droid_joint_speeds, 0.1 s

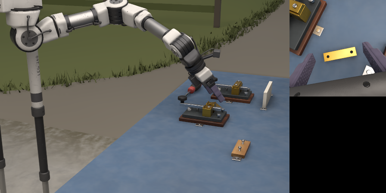R joints -54 104 108 84 110 64 -81, 900 238 900, 44 39 -81, 67 -74 0, 90. Torso joints 610. Base. Camera 1394 -1187 1375, -46 83 -31, 88 48 0

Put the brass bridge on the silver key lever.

[0.03, -0.08, 0.06, -0.06, 0.07, -0.05, -0.02, 0.18, -0.001, 0.000, 0.000, 0.00]
